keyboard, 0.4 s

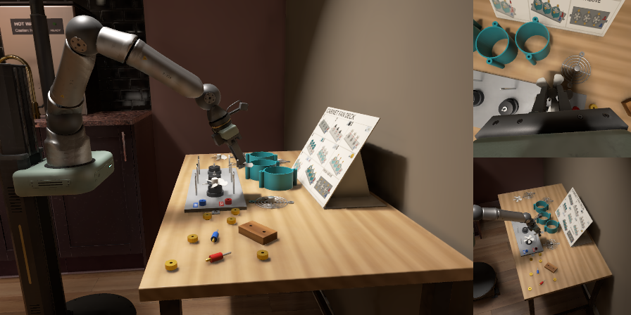R 6 243 1023, 42 90 16, 36 0 -93, 19. Camera 374, 0 23 97, 100 2 0

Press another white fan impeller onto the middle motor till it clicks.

> a58 r4 w76 i1 q10 l1 x19
